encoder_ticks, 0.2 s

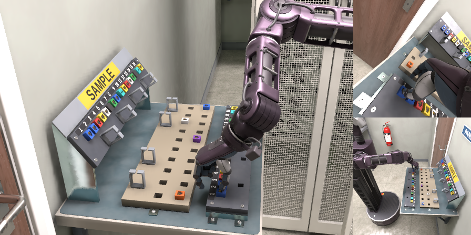R joints 100 4 -118 100 57 -67 108, 490 90 47, -2 1 -100, 100 3 -2, 19, tips 12 17 104, 13 61 106, 6 36 62, -8 34 55, -18 33 50. Torso joints 656. Base. Camera 380 789 597, 22 -85 -47, -97 -23 -5
3189,2091,706,3184,2696,1282,3277,19,12,17,104,13,61,106,6,36,62,-8,34,55,-18,33,50,656,0,0,2048

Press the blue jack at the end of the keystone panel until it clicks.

3203,2094,714,3199,2696,1266,3281,25,14,14,105,13,66,106,5,36,62,-8,34,55,-18,33,49,655,0,0,2048
